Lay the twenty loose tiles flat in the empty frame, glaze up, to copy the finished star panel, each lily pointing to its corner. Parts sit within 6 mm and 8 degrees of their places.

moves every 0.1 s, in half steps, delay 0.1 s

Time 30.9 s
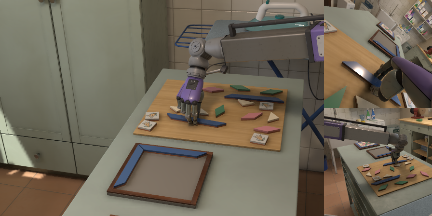C528 R520691595500600500461500408021t515529622i524565623m506565623r491531576l482532568e548634609

Rt501516495i499491498m500492497r500499496l502499496
Rr500499496l501499496
Rr500499496l501499496
Rr500499496l501500496
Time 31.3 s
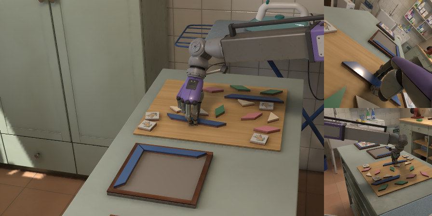C528 R520691595500600500461500408020t515530622i524564623m507565623r492529572l483530562e548634609

Rr500499496l501500497
R502490500t502515495r500499496l501500497
R502478500r500499496l500500498
R501468492500504500500
R500464478500512500500r500500496l500501499
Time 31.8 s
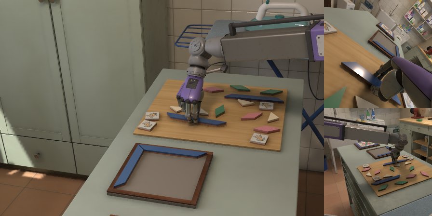C528 R520689595500600500461500408020t515529622i524564623m507565623r492528568l483530559e549632608

R499464454502526498500
R496466427504540498500
R495474401504552498500
R493484384504562498500t502516494r500501497
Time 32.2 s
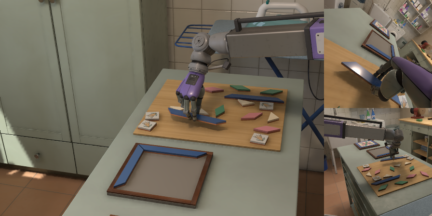C528 R520682585501600502443502418020t515529622i524564623m507565623r492528566l483531557e554626593

R494492377502568496500
R492496372502570496500
R492498372502568496500
R492498372502568496500
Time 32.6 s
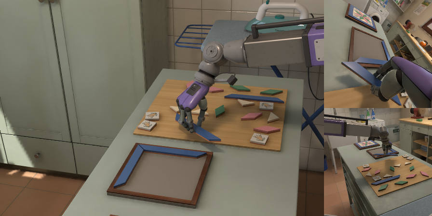C528 R518681561506600503413507451020t515530622i524564623m507565623r492529564l483531557e561624564

R492498374502568496500
R492496376502568496500
R491502380500566496500
R494514395500560498500
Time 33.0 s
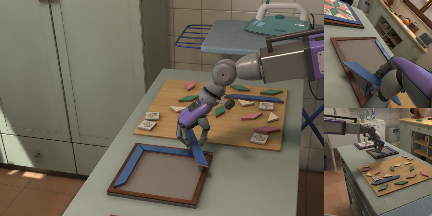C528 R517681536510599501401510496020t515530622i524564623m507565623r492529564l483531557e564623534

R496522415500548498500
R497518439498534498500
R498510464498520498500
hold
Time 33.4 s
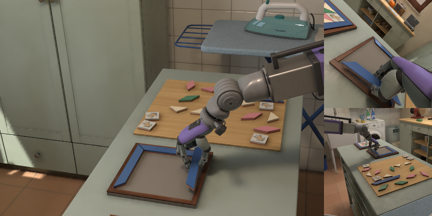C528 R516685521512599498404512525020t515530622i524564623m507565623r492529564l483531557e562626518

hold
hold
R502504502498502502500t503515495m499492497l501500500
R502510502498504502500
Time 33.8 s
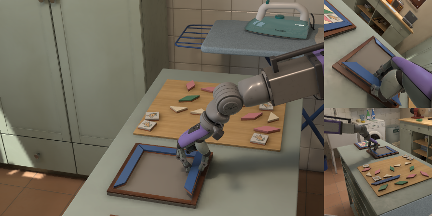C528 R516686519512599497405512527020t515530622i524564623m507565623r492529564l483531557e562626518

R502516502
R502516502500502500500
R502512502
R502506504
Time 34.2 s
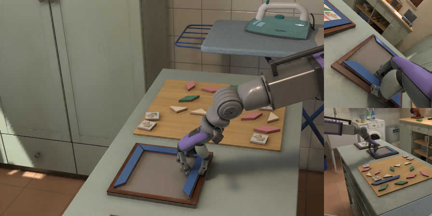C528 R516689520512599496405512529020t516530622i524565623m506565623r492529564l483531556e562629518

R500502504
hold
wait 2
Rt501512496i499494499m500494498
R502496500t500504499i500498500m500498500r500500499
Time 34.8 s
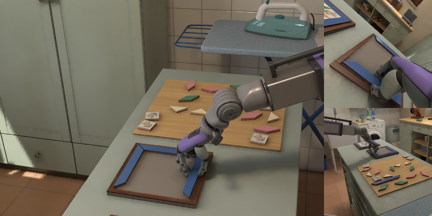C528 R516690520512599497405512529020t516530622i524565623m506565623r492529564l483531556e561629518

Rt500499500i500501500m500501500r500500501l500500501
Rr499500500l499500500
Rt500499500i500502500m500501499r500500499l500500499
Ri500501500r500500499l501500500
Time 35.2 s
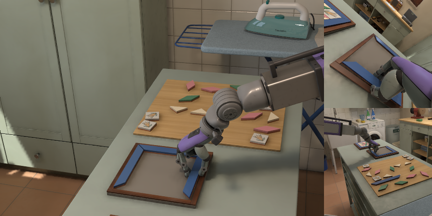C528 R516690520512599497405512529023t516528622i524566623m506566623r492529565l482531556e562629518

Rt500497500i500504500m500503500l501500500
Ri500504500m500504500r500500504l500500502
R502498502r500499506l500500508
Rt499499500r499501509l500499509
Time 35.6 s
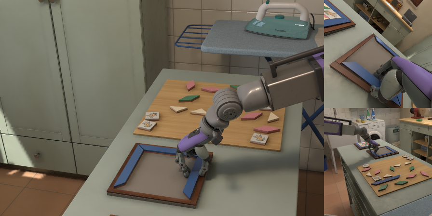C528 R516690520512599497405512529029t516526622i524570623m506569623r492529566l483531557e562629518

Rr499502508l500501510
R506498499i499500499
R514498498r500501503l500502505
R516498498r500501503
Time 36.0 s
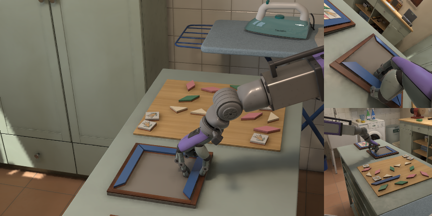C528 R516690520512599497405512529030t515525622i524571623m506570623r492531576l483531567e563629518

R510498499
R502498500l500501502
R498496502i500499500m500499500
R496488502
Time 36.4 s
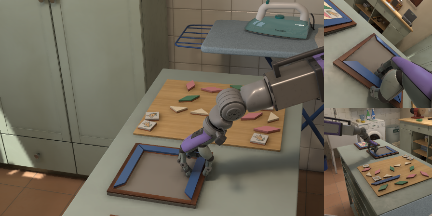C528 R518690519512599497405512529031t515525622i523571623m506571623r492531578l482532570e563629518

R498476502l500500501
R503468508500498500500
R512464519500492500500
R522468539500484502500t500498500i500501500m500501500
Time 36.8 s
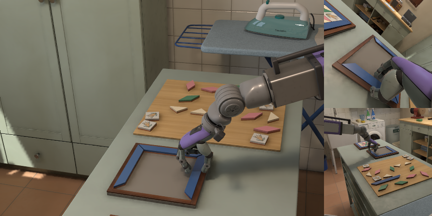C528 R517685520512599497405512528030t515525622i523570623m506570623r492531579l482532570e564625520

R533476560500476502500
R545486580500468502500
R554494593500462502500m500501500
R555498599500460504500
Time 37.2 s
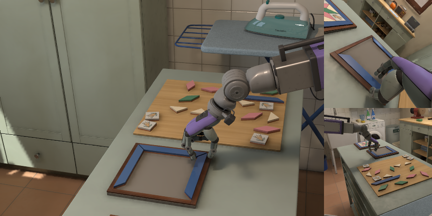C528 R524681533511599499401511511033t515523622i523571623m506571623r492531579l482532570e572622535

R557498603500460504500
R557498603500460504500
R557498603502458502500
R555500601502458502500
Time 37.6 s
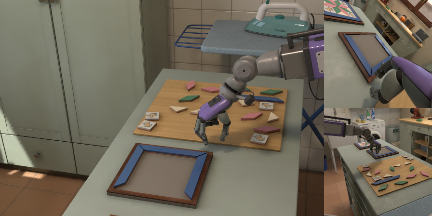C528 R535681553508600501402508483033t515523622i523571623m507572623r492531579l482532570e581622556

R557498603500458502500
R557498605500458502500
R557498603500458502500
R557500601500458502500
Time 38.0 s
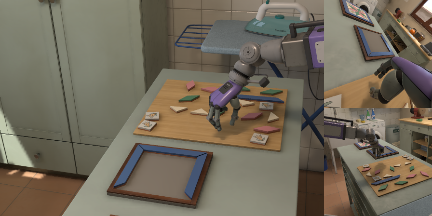C528 R545681573505600503410506456033t515523622i523571623m507572623r492531579l482532570e587623578

R557500603498458502500
R557500603498458500500
R557500603498458500500
R555500601500458500500
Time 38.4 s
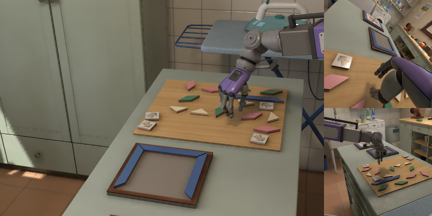C528 R556681593502600502426503433033t515523622i523571623m507572623r492531579l482532570e591624600

R555500603500458500500
R555500601498458500500
R557500603498458498500
R553506599498460498500
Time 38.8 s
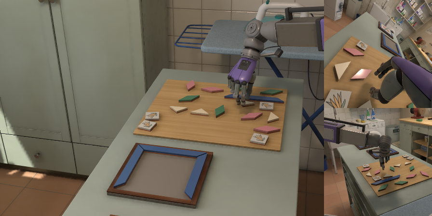C528 R566681613500600501448501415033t515523622i523571623m507572623r492531579l482532570e594625622

R548518590498464498500
R538524571500470498500
R527520549500478498500
R517510528500486498500
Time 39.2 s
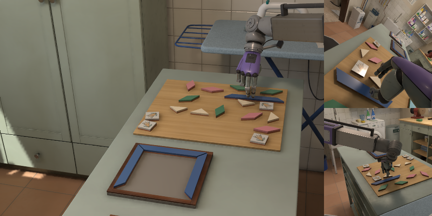C528 R575684629499600500469499405033t515523622i523571623m507572623r492531579l482532570e594629638

R507504511
R502500502
hold
hold
